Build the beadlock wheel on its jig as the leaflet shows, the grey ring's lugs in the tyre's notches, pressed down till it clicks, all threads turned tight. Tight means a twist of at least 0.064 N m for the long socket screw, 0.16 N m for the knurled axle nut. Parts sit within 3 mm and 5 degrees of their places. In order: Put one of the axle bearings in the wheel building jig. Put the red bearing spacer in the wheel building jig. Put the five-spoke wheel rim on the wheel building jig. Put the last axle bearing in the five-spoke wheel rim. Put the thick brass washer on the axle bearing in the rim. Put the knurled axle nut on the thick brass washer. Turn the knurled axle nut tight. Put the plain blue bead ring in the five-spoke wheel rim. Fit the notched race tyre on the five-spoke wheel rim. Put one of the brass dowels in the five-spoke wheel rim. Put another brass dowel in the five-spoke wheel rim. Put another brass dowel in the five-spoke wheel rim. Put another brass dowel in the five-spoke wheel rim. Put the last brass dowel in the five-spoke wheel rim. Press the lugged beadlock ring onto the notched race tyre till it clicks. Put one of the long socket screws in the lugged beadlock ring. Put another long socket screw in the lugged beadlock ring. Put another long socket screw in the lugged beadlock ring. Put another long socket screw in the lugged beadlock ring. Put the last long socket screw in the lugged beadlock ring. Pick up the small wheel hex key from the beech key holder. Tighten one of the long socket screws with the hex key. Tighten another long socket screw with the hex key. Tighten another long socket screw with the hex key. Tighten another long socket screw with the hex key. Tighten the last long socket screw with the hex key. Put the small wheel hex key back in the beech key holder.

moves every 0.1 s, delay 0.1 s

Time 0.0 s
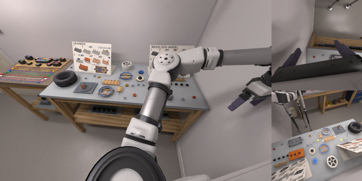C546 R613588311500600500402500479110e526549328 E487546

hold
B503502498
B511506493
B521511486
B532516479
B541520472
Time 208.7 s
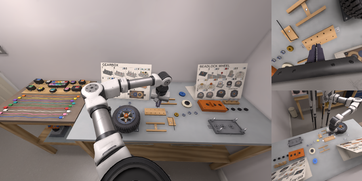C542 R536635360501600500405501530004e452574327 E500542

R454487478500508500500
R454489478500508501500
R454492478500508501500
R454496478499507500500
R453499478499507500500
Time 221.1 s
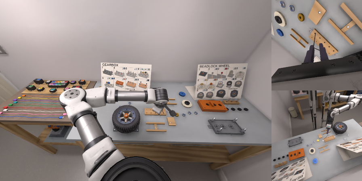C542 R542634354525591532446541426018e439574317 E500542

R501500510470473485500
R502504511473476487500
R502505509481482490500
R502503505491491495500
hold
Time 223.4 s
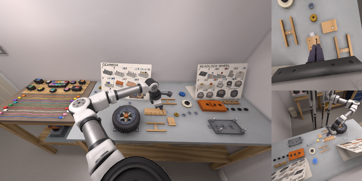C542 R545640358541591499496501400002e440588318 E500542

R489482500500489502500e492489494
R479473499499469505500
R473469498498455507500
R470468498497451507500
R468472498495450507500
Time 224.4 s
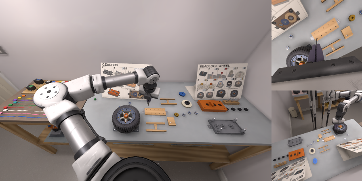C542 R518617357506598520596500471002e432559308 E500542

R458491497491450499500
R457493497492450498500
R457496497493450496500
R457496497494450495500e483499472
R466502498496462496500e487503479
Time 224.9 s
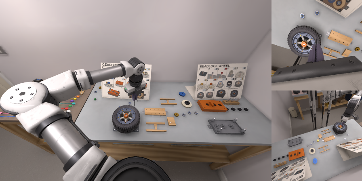C542 R495613356497600504580500560002e426551297 E500542

R484513499498482498500
R497516500
R501510500500500500500
hold
hold
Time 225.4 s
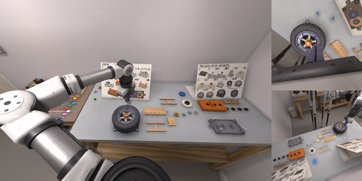C542 R486617355500600499554500584002e422553291 E500542

hold
R495501500
R491502499
R493502499
R497503500
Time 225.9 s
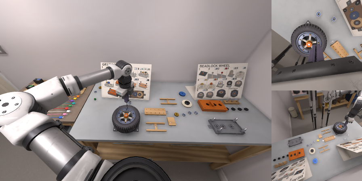C542 R485617355501600499555500584002e422554290 E500542

R499504500
R500504500
hold
hold
R500502500500524500500
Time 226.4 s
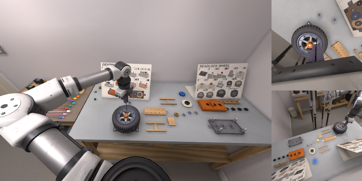C542 R484618355501600500555500584002e421554290 E500542

R500501501500548500500
R500501501500558500500
R500501500500559500500
R500501500500560500500
R500501500500560500500
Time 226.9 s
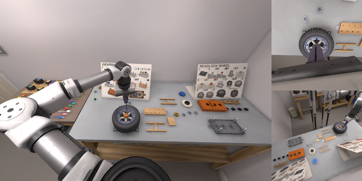C542 R484618355500600499599500511002e420559291 E500542

R500501500500559500500
R500501500500559500500e498517503
R500501500500560500500
R500501500500560500500
R500501500500560500500
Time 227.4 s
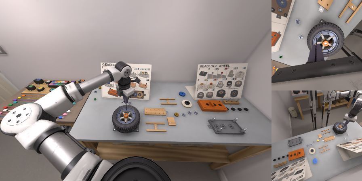C542 R484618355500600500556500417002e419567292 E500542

R500501500499559500500
R500501500499559500500
R500501500500560500500
R500501499500560500500
R500501500500559500500e500502500
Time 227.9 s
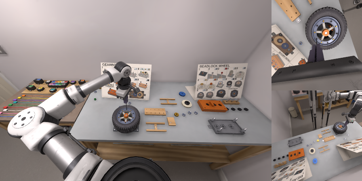C542 R484618355500600500451500413002e419572293 E500542

R500501500499559500500e500494499
R500501500499559500500
R500501500500559500500
R500501500500559500500
R500501500500559501500
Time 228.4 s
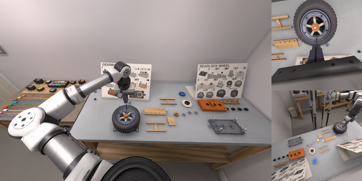C542 R484618355501600500400501503002e419573293 E500542

R500501500500555501500
R500501500500535500500
hold
hold
hold
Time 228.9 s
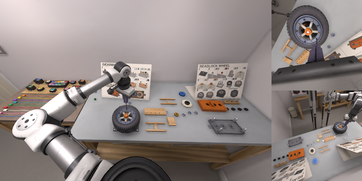C542 R484618355501600500421500562002e419575293 E500542

R500498500500497501500
R500496500500491500500
R500496500500471500500
R500498500500452500500
R500499500499443500500
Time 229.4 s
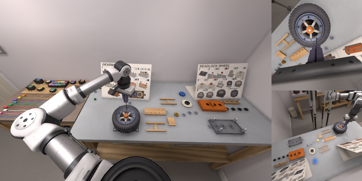C542 R484617355500600500407500536002e419574293 E500542

R500500500500442500500
R500500500500441500500
R500500500500441500500
R500500500500441500500
R500499500500441500500
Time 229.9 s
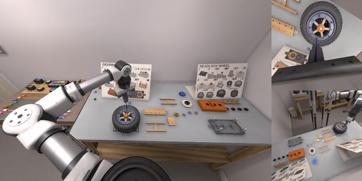C542 R484617355500600500425499434002e419568293 E500542

R500499500500441500500
R500500500501441500500
R500500499501441500500
R500500500500441499500
R500500500500441499500e502490498
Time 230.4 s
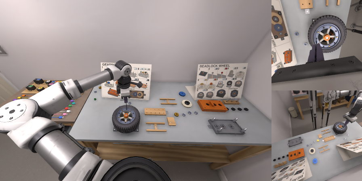C542 R484617355499600500524500403002e420561291 E500542

R500500500500441500500
R500500500500441500500
R500499500500441500500
R500499500500441500500
R500500500500441500500e503489498
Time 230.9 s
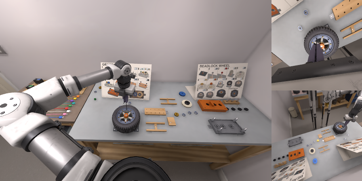C542 R484617355500600499597500477002e422554290 E500542

R500500500500441500500e500500500
R500500501500441500500
R500500501500441500500e500502501
R500500500500441500500e499503500
R500500500500441500500e501497499
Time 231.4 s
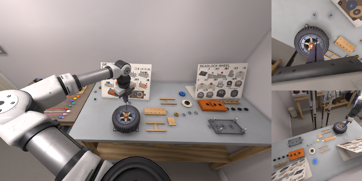C542 R484617355501600499565500576002e422551289 E500542

R500500500500445500500e499502500
R500500500500466500500
R500501500500487500500
hold
hold
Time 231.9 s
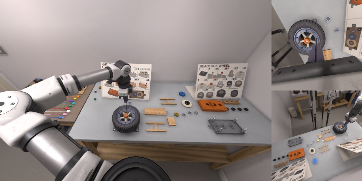C542 R484617355501600500507500600002e422552289 E500542

hold
R500502500
R500503500
R500504500e500504502
R500504500e500504502
R500503500e499504501
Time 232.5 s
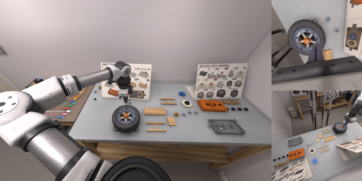C542 R484618355501600500507500600002e422552290 E500542

hold
hold
hold
R500501500500525500500
R500502500500549500500
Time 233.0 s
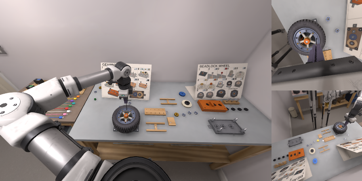C542 R484619355501600500511500599002e422553290 E500542

R500501501500559500500
R500501501500560500500
R500501501500560500500
R500501500500560500500e497519503
R500501500500560500500
